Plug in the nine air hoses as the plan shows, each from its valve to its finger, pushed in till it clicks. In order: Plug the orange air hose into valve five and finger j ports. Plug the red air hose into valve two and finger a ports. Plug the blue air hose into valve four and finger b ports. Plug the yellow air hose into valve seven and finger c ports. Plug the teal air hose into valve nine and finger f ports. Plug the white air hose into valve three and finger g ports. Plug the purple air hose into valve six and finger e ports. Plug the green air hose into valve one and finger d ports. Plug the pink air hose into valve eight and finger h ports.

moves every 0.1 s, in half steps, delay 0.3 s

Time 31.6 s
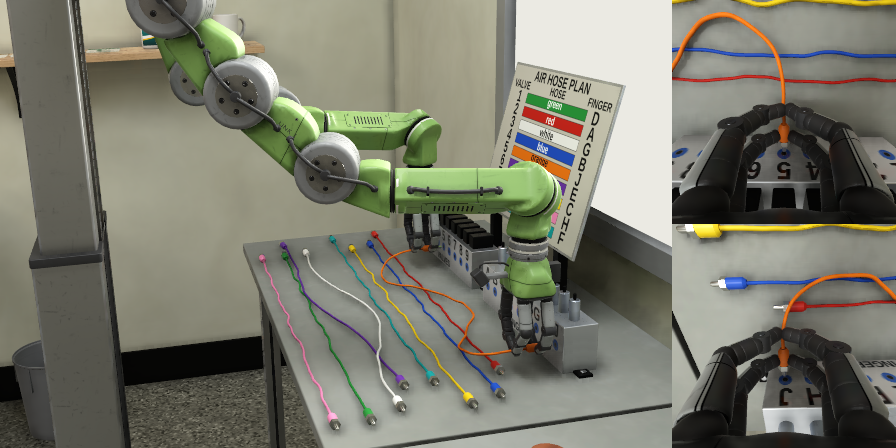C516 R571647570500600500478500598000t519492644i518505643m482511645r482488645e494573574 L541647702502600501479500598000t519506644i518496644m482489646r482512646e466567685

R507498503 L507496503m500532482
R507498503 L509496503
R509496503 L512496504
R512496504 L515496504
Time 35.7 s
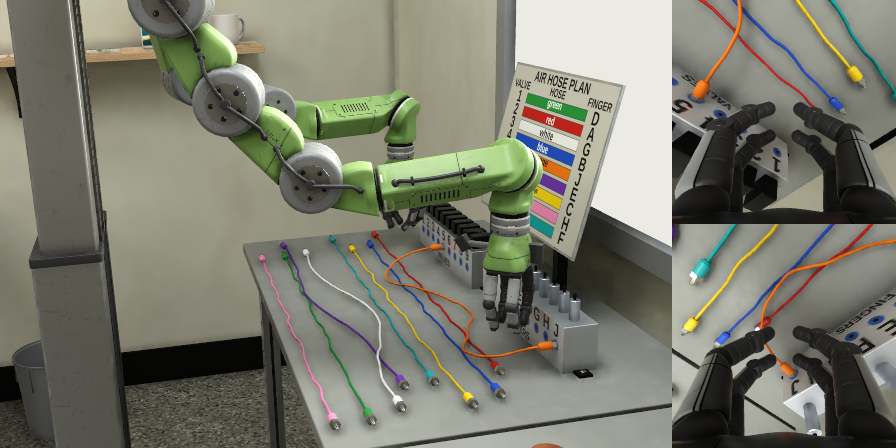C516 R565640578500600500551500586019t519483647i518518647m482518647r482482646e487578578 L531640728501600501417500555019t519517647i518482647m482483647r482517647e461568695

R476516521500556500500 L464514568501444502500
R478526517501554502500 L469524558500444500500
R485532513500548500500 L476530543500452500500
R488534508500536500500 L485532527500464500500
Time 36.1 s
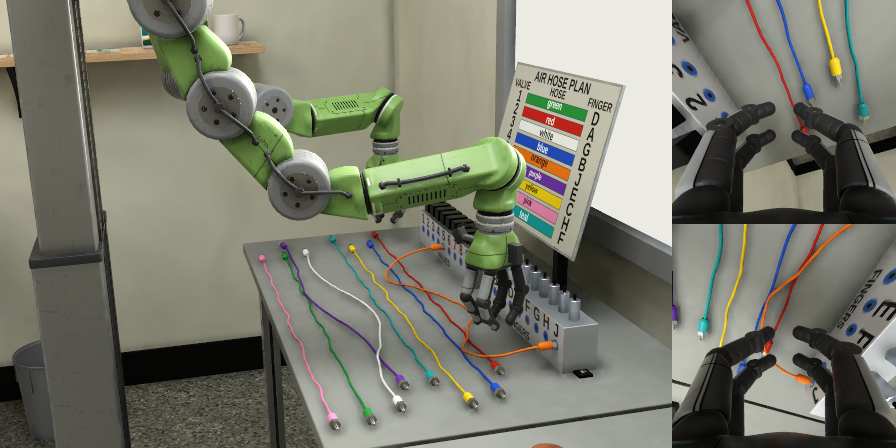C516 R560640584500600499582500558019t519483647i518518647m482518647r482482646e482581580 L523641744500600500401500516019t519517647i518482647m482483647r482517647e459568702

R493524505500520500500 L490524514502480499500
R497516499502508499500 L496514505502492499500
R499506498502502499500
L498500497
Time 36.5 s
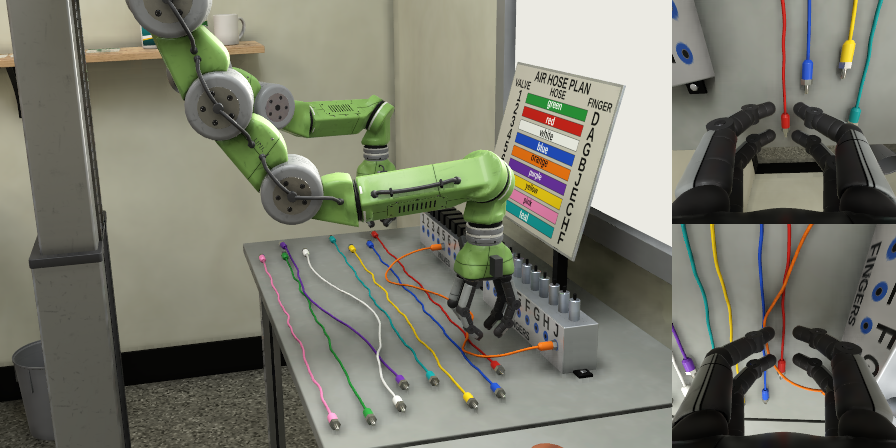C516 R556647587500600499596501527019t519483647i518518647m482518647r482482646e479583581 L518647754499600500402499481019t519517647i518482647m482483647r482517647e459568707

hold
hold
hold
hold
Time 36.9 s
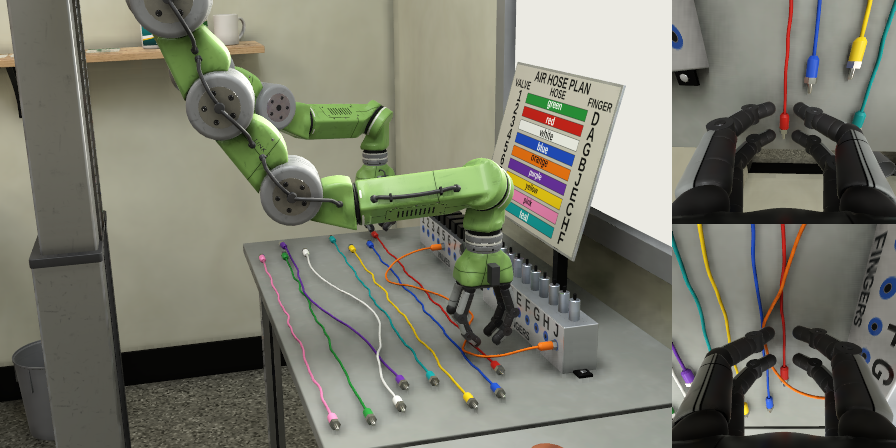C516 R556649587500600500597500523019t519483647i518518647m482518647r482482646e479583581 L518649755500600500403500477019t519517647i518482647m482483647r482517647e459568708

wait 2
R498500497
hold
R499498498 L499498498
hold
L499500496
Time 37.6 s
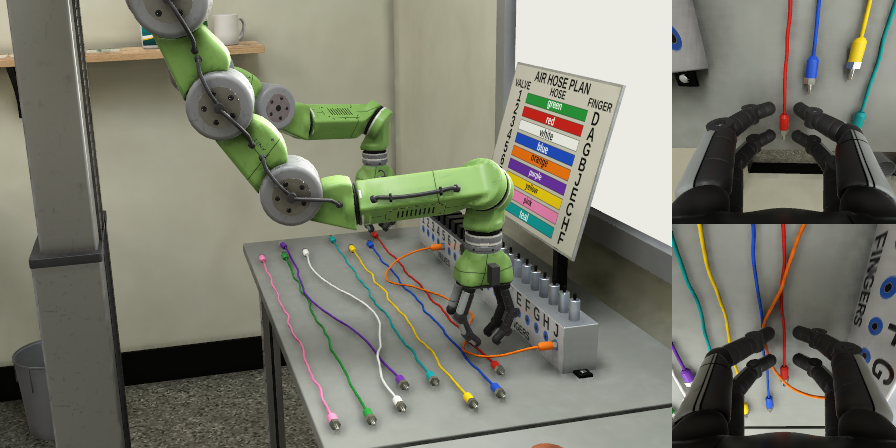C516 R556649587500600500597500523019t519483647i518518647m482518647r482482646e479583581 L518649755500600500403500477019t519517647i518482647m482483647r482517647e459568708

L498506494
L498516494
L498524497
L498526497
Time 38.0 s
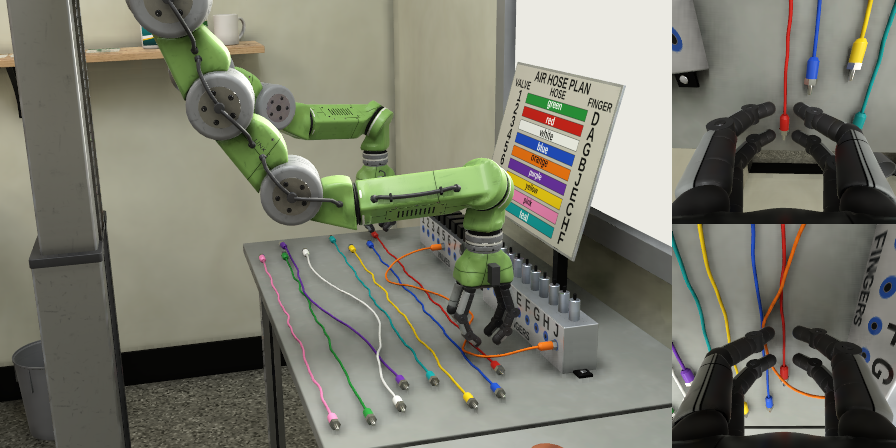C516 R556649587500600500597500523019t519483647i518518647m482518647r482482646e479583581 L518650755500600500403500477019t519517647i518482647m482483647r482517647e459568708

L499520498
L499512498
L496506498
hold
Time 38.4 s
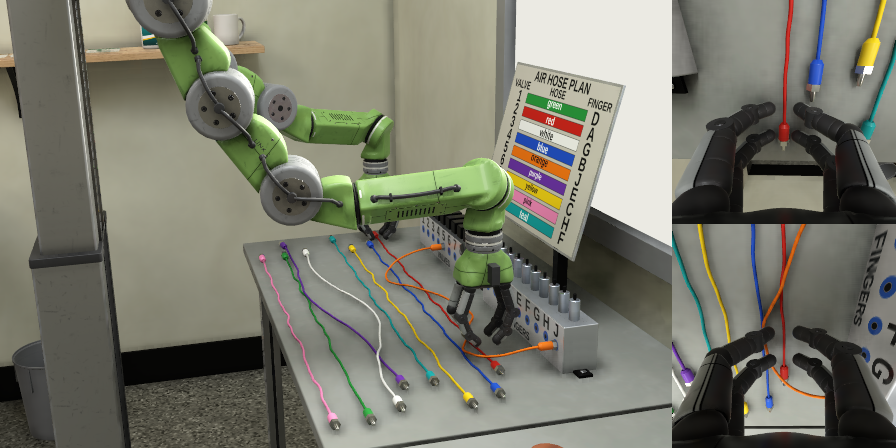C516 R556649587500600500597500523019t519483647i518518647m482518647r482482646e479583581 L518655754500600500403500477019t519517647i518482647m482483647r482517647e460569708

L496508498i500499500m500499500
Lt500497500i500502500m500502500r500497500
Lt500495500i500504500m500505500r500495500
hold
Lt500495500i500504500m500505500r500495500
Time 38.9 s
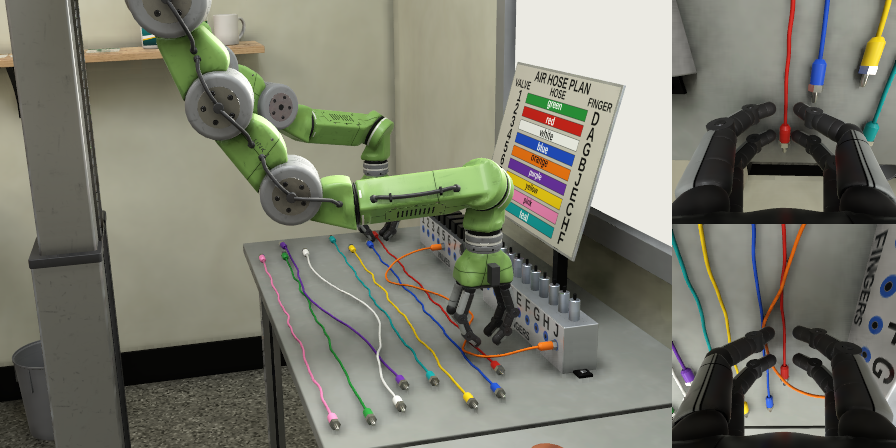C516 R556649587500600500597500523019t519483647i518518647m482518647r482482646e479583581 L518655754500600500403500477018t519517647i518483646m482483646r482517646e461568709

Lt500498500i500502500m500501500r500499500
Lt500493496i500511495m500511495r500488495
Lt500486492i500521489m500523488r500477488
Lt500480489i500528483m500531482r500469482
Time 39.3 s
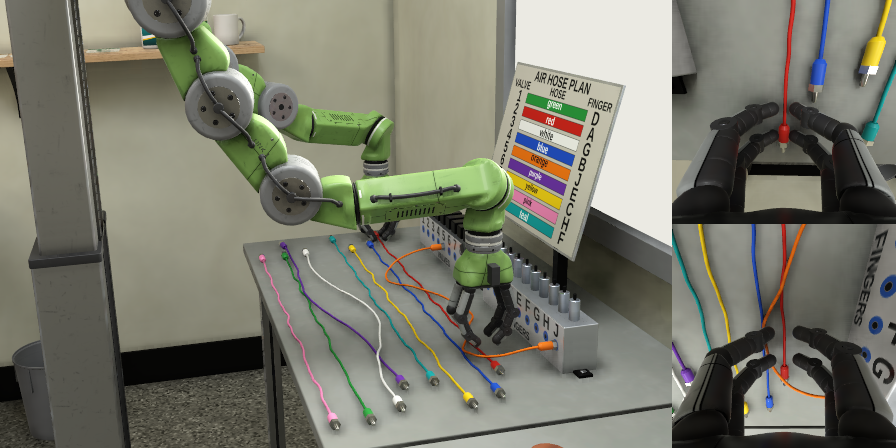C516 R556649587500600500597500523019t519483647i518518647m482518647r482482646e480583581 L518655755500600500403500477009t519512647i518487646m482487647r482514647e461568709

Li500523487m500530484
Lt500484492r500470484
hold
hold
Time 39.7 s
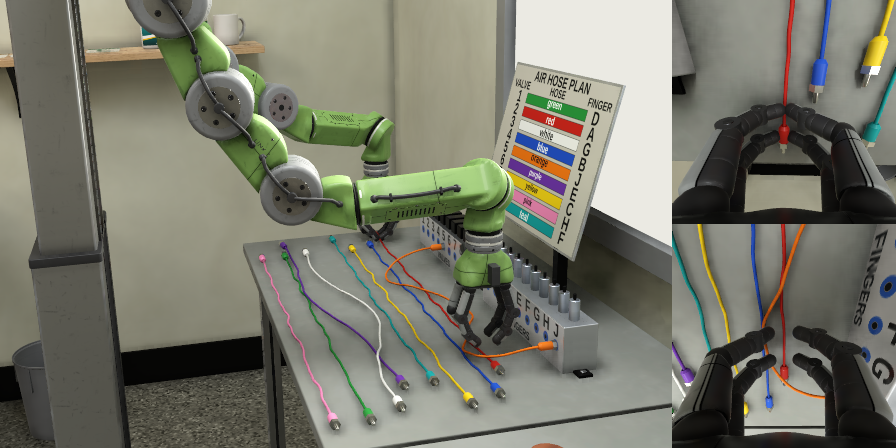C516 R556649587500600500597500523019t519483647i518518647m482518647r482482646e480583581 L519656755500600501403500477000t519507644i518494643m482489645r482512645e461568709

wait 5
L495498496i500523487
L494494499
L493488507
L492484517t500484491i500523486m500530483
L489488527
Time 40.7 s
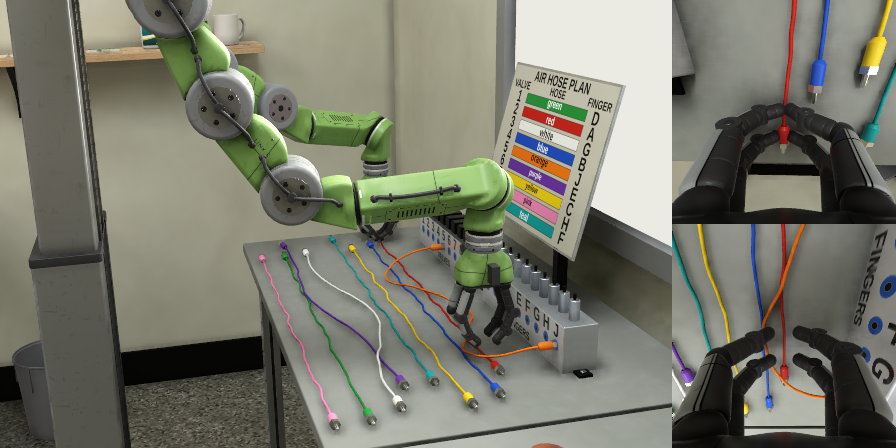C516 R556649587500600500597500523019t519483647i518518647m482518647r482482646e479583581 L518655754500600500403500477000t519507644i518494643m482489645r482511645e461569708

L487492533
L486496536
L489496537
R499500498 L489498527
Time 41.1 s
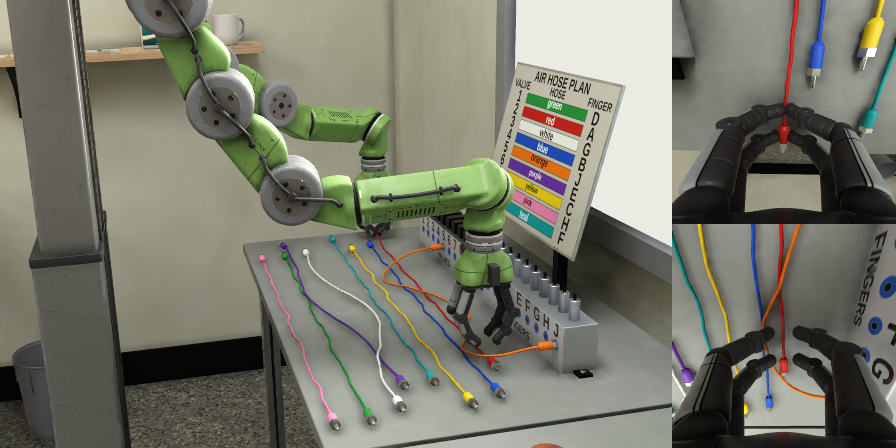C516 R556649587500600500597500523019t519483647i518518647m482518647r482482646e479583581 L517653759500600500403500477000t519507644i518494644m482489645r482511645e461568710

L493498515
L495498506
hold
hold
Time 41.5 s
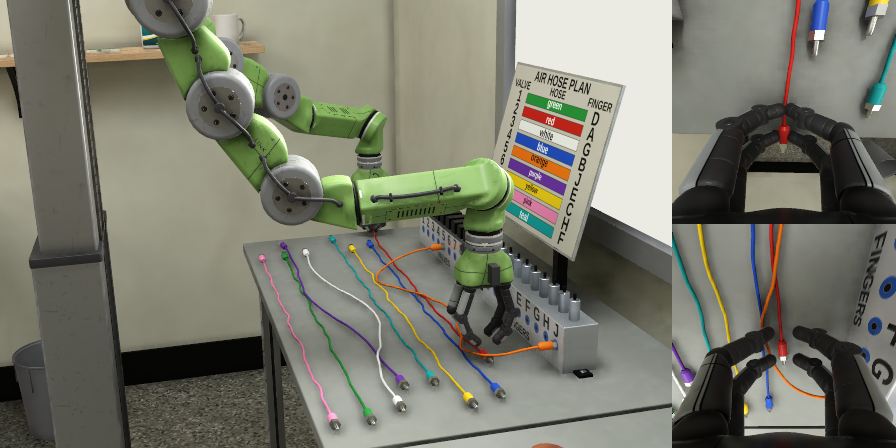C516 R556649587500600500597500523019t519483647i518518647m482518647r482482646e479583581 L515654766500600500403500477000t519507644i518494644m482489645r482511645e462564715

hold
R496498501500494500500
R495498503500486500500
R495498503500484500500
R497498502502486499500
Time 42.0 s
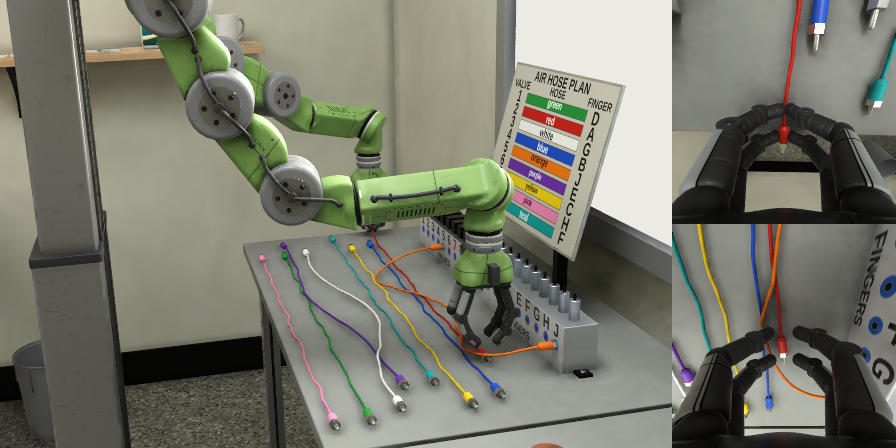C516 R556649587500600500597500523019t519483647i518518647m482518647r482482646e479583580 L515653766500600500403500477000t519507644i518494644m482489645r482511645e462564716

R498500501502492499500
R497500499500496500500
hold
hold
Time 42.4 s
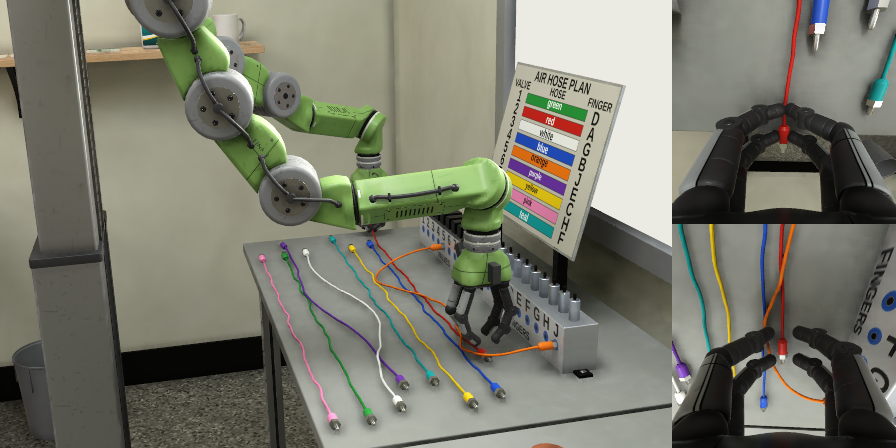C516 R556649588500600500594500533019t519483647i518518647m482518647r482482646e479583581 L515653766500600500403500477000t519507644i518494644m482489645r482511645e462564716

R499498498
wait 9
R499500498
R499504498
R499510498
R497516499
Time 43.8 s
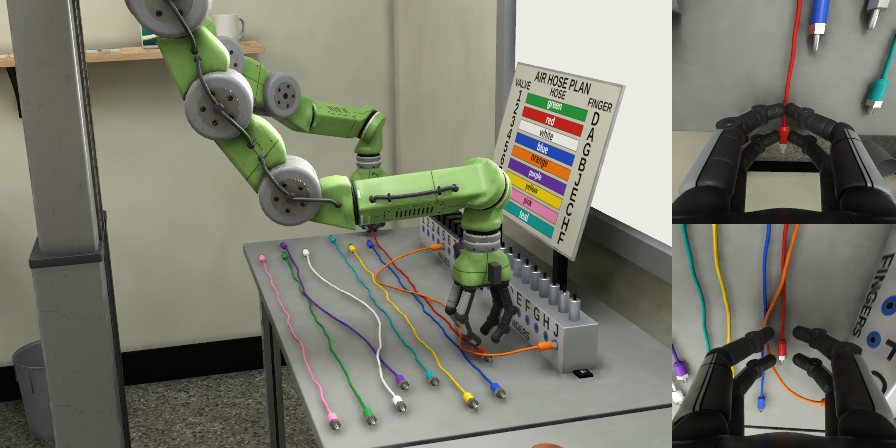C516 R556649588500600500594500535019t519483647i518518647m482518647r482482646e479583581 L515653766500600500403500477000t519507644i518494644m482489645r482511645e462564716

R497516499
R499512498
R498506497
hold
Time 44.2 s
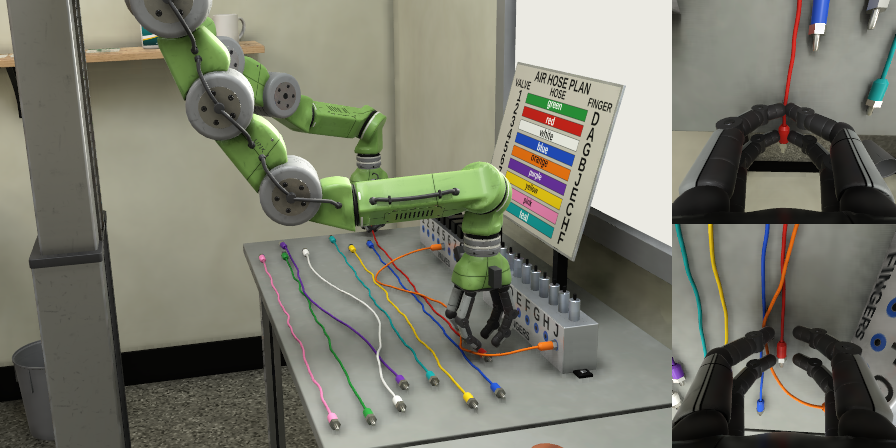C516 R556651588500600500594500535019t519483647i518518647m482518647r482482646e479583581 L515653766500600500403500477000t519507644i518494644m482489645r482511645e462564716

R499502498
R503502501
R503502501
R503502501
